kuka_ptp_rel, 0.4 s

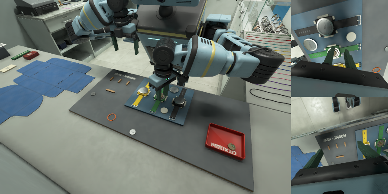R joints 129 31 -57 125 -63 115 -78, 341 -130 180, 0 0 -100, 0 100 0, 110. L joints 129 33 -83 109 -82 97 143, 469 120 68, 0 0 -100, 91 -40 0, 31. Torso joints 325. Base. Camera 869 262 493, -61 -35 -71, -45 89 -5

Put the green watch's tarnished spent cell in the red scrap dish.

L: PTP_REL {A1 -0.07, A2 -1.32, A3 0.24, A4 4.03, A5 0.33, A6 -0.49, A7 4.85}
